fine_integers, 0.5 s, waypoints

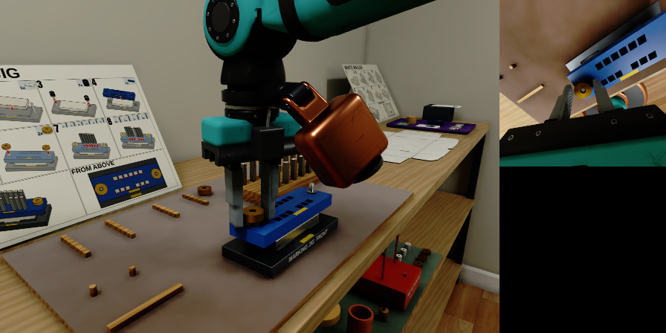R 533 -42 83, 0 0 -100, -37 -93 0, 35. Camera 288 272 258, 60 -75 -28, -79 -62 -1
53300,-4228,8256,-30813,5956,-15,3543

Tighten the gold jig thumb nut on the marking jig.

53300,-4227,8255,-29978,9273,7,43
